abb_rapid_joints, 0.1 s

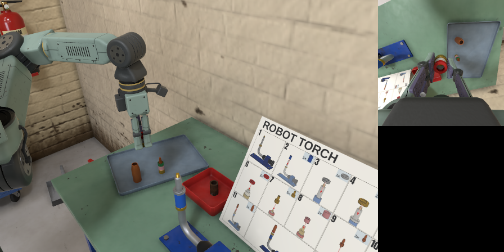R joints -50 110 69 129 61 93 -47, 535 -120 202, 0 1 -100, 61 80 0, 28. Torso joints 620. Base. Camera -3 -650 673, 71 49 -51, 53 -84 -7
MoveAbsJ [-49.6,110.1,68.7,129.3,61.3,92.9,-46.9], vmax, fine, tool0;
g_MoveTo 27.9;
Set_torso [620.4];
Set_base [0.0,0.0,0.0];

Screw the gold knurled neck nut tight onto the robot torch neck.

MoveAbsJ [-41.5,112.4,66.0,127.2,57.7,94.1,-57.7], vmax, fine, tool0;
g_MoveTo 18.1;
Set_torso [617.1];
Set_base [-0.1,0.1,0.0];
